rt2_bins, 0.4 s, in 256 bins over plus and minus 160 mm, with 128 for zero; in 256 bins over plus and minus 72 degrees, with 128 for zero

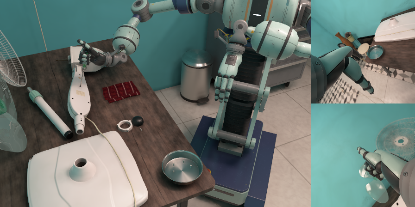R 554 -617 263, 97 12 20, 4 -93 37, 0, tips 68 94 80, 22 39 60, 5 38 58, -12 34 51. L 516 -41 253, 0 0 -100, -100 0 0, 96, tips 15 12 123, 21 -106 124, 4 -106 125, -13 -107 122. Camera 1496 97 982, -71 -29 -64, -38 93 0

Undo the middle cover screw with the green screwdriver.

0 118 149 120 124 141 169 255 128 128 128 128 128 128 128 128 128 128 128 128 128 128 128 128 128 128 0 128 128 128 128 128 128 128 128 128 128 128 128
